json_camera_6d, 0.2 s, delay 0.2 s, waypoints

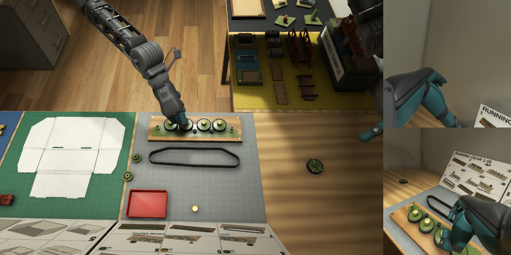R -20 -34 802, 36 46 81, 22 80 -55, 14, tips 17 26 107, 17 67 108, 7 44 74, -10 41 66. L 343 48 402, -50 83 25, -65 -56 52, 96, tips 15 12 123, 21 -106 124, 4 -106 125, -13 -107 122. Base. Camera 748, -2 -52 -86
{"right": {"position": [-0.020, -0.034, 0.802], "rotation": [0.906, -0.378, -0.193, 0.218, 0.805, -0.552], "gripper": 0.014, "thumb": [0.017, 0.026, 0.107], "index": [0.017, 0.067, 0.108], "middle": [0.007, 0.044, 0.074], "ring": [-0.010, 0.041, 0.066]}, "left": {"position": [0.343, 0.048, 0.402], "rotation": [-0.573, -0.102, -0.813, -0.645, -0.555, 0.525], "gripper": 0.096, "thumb": [0.015, 0.012, 0.123], "index": [0.021, -0.106, 0.124], "middle": [0.004, -0.106, 0.125], "ring": [-0.013, -0.107, 0.122]}, "base": [0.000, 0.000, 0.000]}

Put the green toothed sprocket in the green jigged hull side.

{"right": {"position": [-0.019, -0.037, 0.797], "rotation": [0.910, -0.366, -0.197, 0.207, 0.810, -0.549], "gripper": 0.015, "thumb": [0.017, 0.026, 0.106], "index": [0.017, 0.068, 0.108], "middle": [0.007, 0.044, 0.074], "ring": [-0.010, 0.041, 0.066]}, "left": {"position": [0.343, 0.048, 0.402], "rotation": [-0.573, -0.102, -0.813, -0.645, -0.555, 0.525], "gripper": 0.096, "thumb": [0.015, 0.012, 0.123], "index": [0.021, -0.106, 0.124], "middle": [0.004, -0.106, 0.125], "ring": [-0.013, -0.107, 0.122]}, "base": [0.000, 0.000, 0.000]}
